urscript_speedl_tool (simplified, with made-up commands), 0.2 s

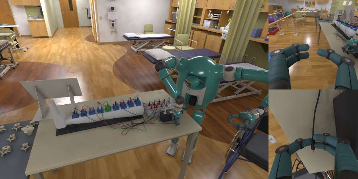R 359 880 999, 0 100 0, -8 0 100, 2, tips 0 -11 129, 12 8 130, -12 9 130. L 623 658 751, -93 28 -25, -26 1 97, 19, tips 0 19 130, 12 -17 130, -12 -17 130. Base. Camera 912, 1 49 87, 100 -2 0

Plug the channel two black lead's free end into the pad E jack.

right: speedl(in_tool([0.065, -0.070, -0.221, 0.09, 0.22, -0.36]), a=5)
right: rq_move(255)
right: set_thumb([0.000, 0.000, 0.000])
right: set_index([0.000, 0.000, 0.000])
right: set_middle([0.000, 0.000, 0.000])
left: speedl(in_tool([0.000, 0.000, 0.000, 0.00, 0.00, 0.00]), a=5)
left: rq_move(217)
left: set_thumb([0.000, 0.000, 0.000])
left: set_index([0.000, 0.000, 0.000])
left: set_middle([0.000, 0.000, 0.000])
set_base([0.000, 0.000, 0.00])
